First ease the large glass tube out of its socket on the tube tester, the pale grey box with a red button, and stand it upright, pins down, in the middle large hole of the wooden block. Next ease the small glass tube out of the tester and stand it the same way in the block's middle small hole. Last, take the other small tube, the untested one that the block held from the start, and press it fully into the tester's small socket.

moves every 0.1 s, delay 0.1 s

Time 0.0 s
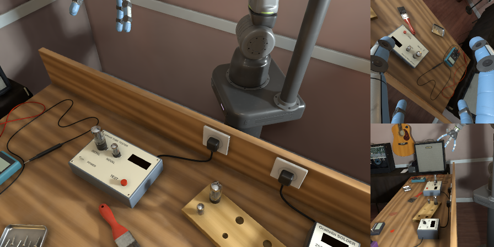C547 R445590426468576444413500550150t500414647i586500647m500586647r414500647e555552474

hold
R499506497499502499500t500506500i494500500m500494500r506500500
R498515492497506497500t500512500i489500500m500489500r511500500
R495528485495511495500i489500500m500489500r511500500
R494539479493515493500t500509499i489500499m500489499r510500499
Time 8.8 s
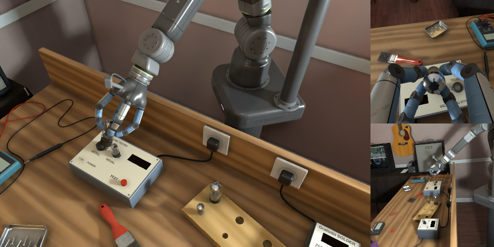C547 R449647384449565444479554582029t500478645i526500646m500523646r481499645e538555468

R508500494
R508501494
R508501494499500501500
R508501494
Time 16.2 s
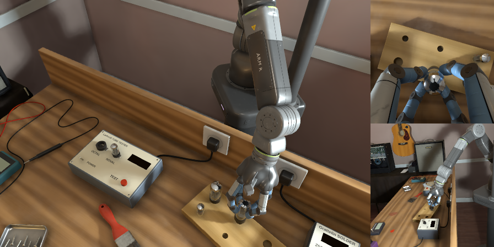C547 R536676340478591464471529591029t500479645i526500645m500524646r481498645e538565436

R502502502501500499500
R501502501502500498500
R499502498504500497500
R497503496506500497500
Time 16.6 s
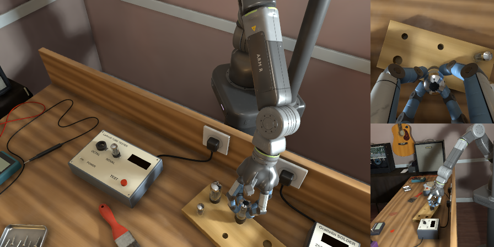C547 R537677341479591464471529591029t500479645i526500645m500524646r481498645e538565436

R496504494507500496500
R497505494507499496500
R497504495505500496500
R498502497503500498500
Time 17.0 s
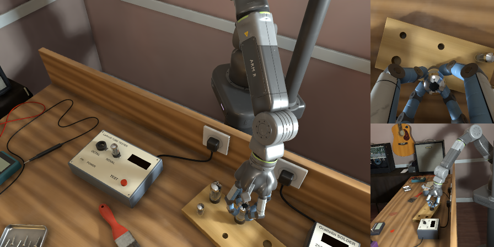C547 R536678340483594470472524593029t500479645i526500645m500524646r481498645e533568433

hold
R500500500
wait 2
Rt500505498i493497498m500497499r503499499
Rt500501500i499500500m500499500r501500500
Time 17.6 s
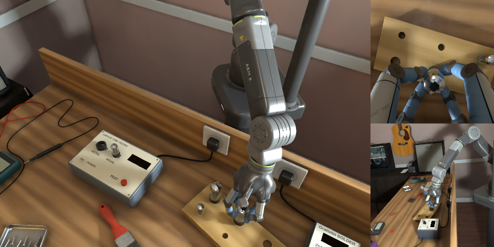C547 R535679339485595473472522593029t500479645i526500645m500524646r481498645e532569432

Rt500499500i501500500m500501500r499500500
Rt500499500i501500500m500502500r498500500
Rt500498500i502499500m500502500r497500500
Rt500497500i502499500m500503500r497500500
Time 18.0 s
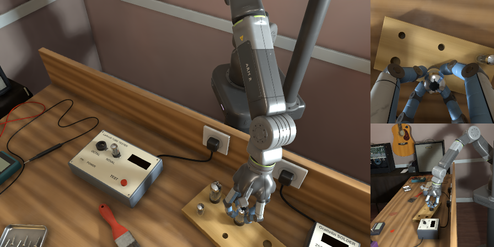C547 R535679339485595473472522593032t500477645i528501646m500525646r480498645e532569432

Rt500491500i508499500m500508500r489501501
Rt500490501i508500500r488501501
Ri506500501m500507501r489501501
Rt500496501i501500501
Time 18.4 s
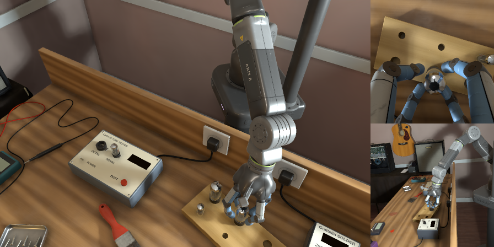C547 R535679339484595473472522593045t500470646i534500646m500531646r472499646e532569432

R500497500t500498500r497501500
R500487500i499500500m500501500
R500473499t500499500
R500456499e497490518
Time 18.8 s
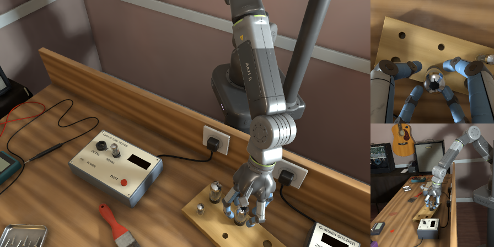C547 R535678339485595473472522593053t500466646i535500647m500535647r466500646e532569432

R496444501e489491523
R488438505499502501500e483491529
R475445511497504503500t500504500i495500500m500495500r504500500e484490533
R459463518494509506500t500505500e495485536
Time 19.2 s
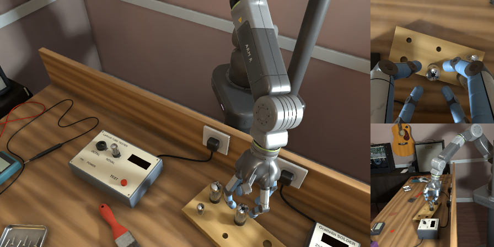C547 R535662339484595473472522593054t500465646i535500647m500535647r466500646e530566439

R446482524491513508500i495500500m500495500r504500500
R438496528489515510500t500505500i495500500m500495500r504500500
R435502530488516511500t500504500i496500500m500496500r504500500
R434504531488516511500t500502499i496500499m500496499r503500499
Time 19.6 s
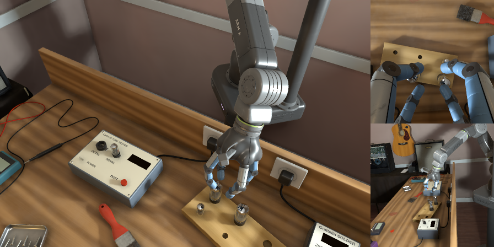C547 R519653346474591467481528594043t500470646i530500647m500530647r470500646e530561450

R434505532488517511500t500501500i499500500m500499500r501500500
R435505533488517510500t500502500i497500499m500497499r502500500
R436505534490517508500t500506498i491500497m500491497r508500497
R436504535495516502500t500500501i500500501m500500501r500500501
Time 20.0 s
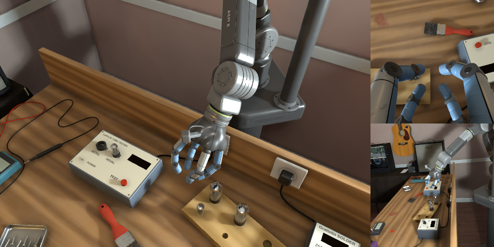C547 R498654355457582462494539592038t500473646i527500646m500527646r472500646e537557457

R436503536501516496500t500499501i502500501m500502501r500500501
R436503537504516491500r497500502
R436503538506517489500t500499500
R437504539506517489500
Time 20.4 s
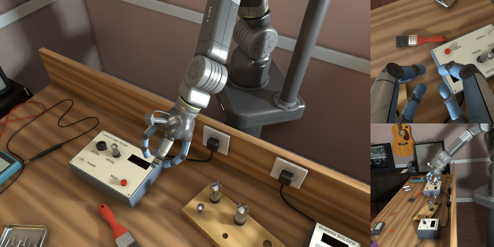C547 R477655367451581468511542590036t500474647i526500647m500526647r474500647e535557460

R439504539506516489500
R441504538505515490500
R447503534505514491500
R458502527504511493500
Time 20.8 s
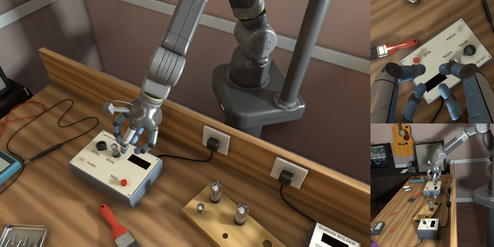C547 R458657380457589482532533589037t500474646i526500647m500526647r474500647e525560462

R471502519503508495500
R484501511
R493501505
hold
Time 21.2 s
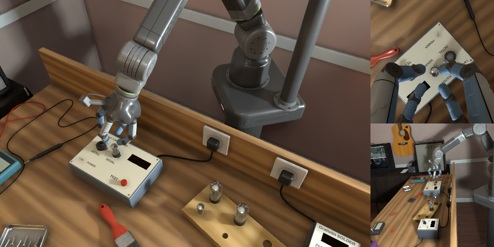C547 R446658388462592490543528586037t500474646i526500647m500526647r474500647e518563463

hold
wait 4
R501499499
hold
hold
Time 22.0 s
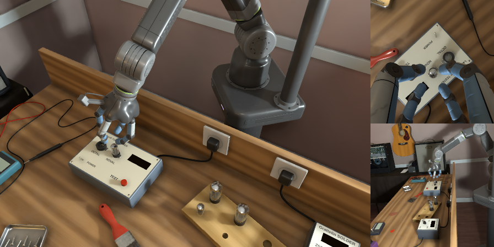C547 R446657388462592490544527586037t500474646i526500647m500526647r474500647e518563463

hold
R500509501
R500519501500501499500
R500532501
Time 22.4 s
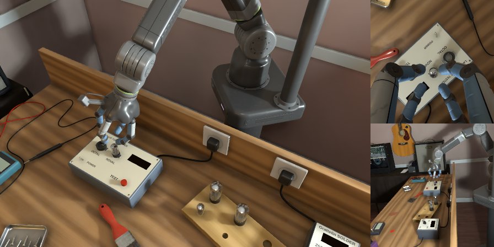C547 R446658388462592490544528586037t500474646i526500647m500526647r474500647e518563463

R500537501t500503500i497500500m500497500r503500500
R500536501t500505500i495500500m500495500r505500500
R500530500i495500500m500495500r505500500
R500520500t500505500i494500500m500495500r505500500
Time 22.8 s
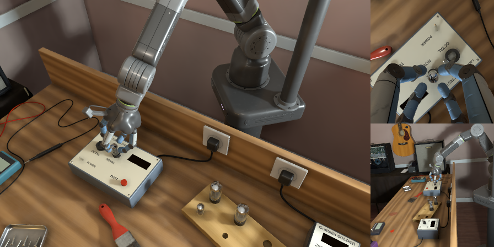C547 R446669388463592490545527585031t500477647i524500647m500524647r477500647e514566461

Rt500505500i494500500m500495500r505500500
Rt500505500i494500500m500495500r505500500
Rt500505500i499500499m500495500r506500500
Rt500505500i500500499m500494500r506500500
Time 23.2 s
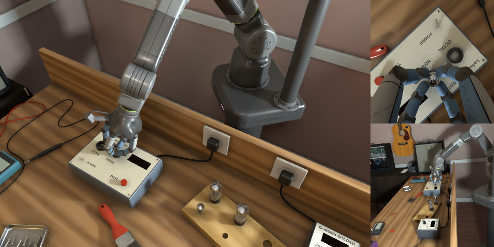C547 R446673388463592490545527585021t500482647i520500648m500519647r482500647e512567460

Rt500499500m500499500r506500500
Rt500504498i493500497m500493497r506500497
Rt500512493i481500491m499482490r515500491
Rt500517491i475500487m499476486r521500486
hold
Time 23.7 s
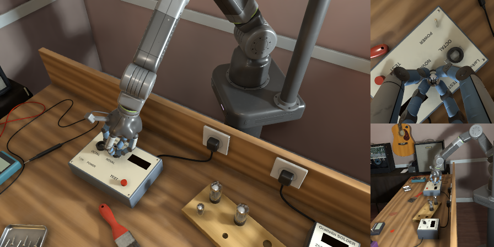C547 R446673388463592490545527585017t500484647i520500647m500517647r486500647e512567460

Rm500478488r520501488
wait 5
R500498500
hold
hold
R500496500
R500493500
R500490500t500516491i476500486m501477486r521501487
R500487500t500518490i473499484m501474484r523501485
